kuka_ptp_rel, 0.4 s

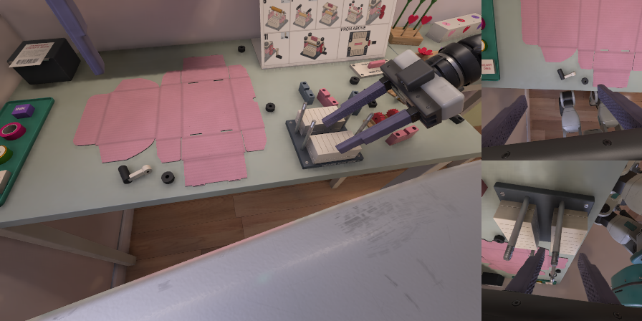R joints 124 105 -119 119 -52 77 114, 326 -295 73, 12 73 -67, -98 18 1, 60. L joints 135 30 -106 91 -51 98 -122, 419 135 245, 0 0 -100, 0 -100 0, 128. Torso joints 232. Base. Head -19 57. Camera 136 -23 387, 51 -18 -84, -33 -94 0

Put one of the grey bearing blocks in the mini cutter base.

R: PTP_REL {A1 1.24, A2 -15.41, A3 10.60, A4 -13.52, A5 -5.17, A6 16.40, A7 14.15}
R: GRIP(84.8)
L: PTP_REL {A1 0.05, A2 -0.01, A3 0.02, A4 0.04, A5 0.03, A6 0.01, A7 0.05}
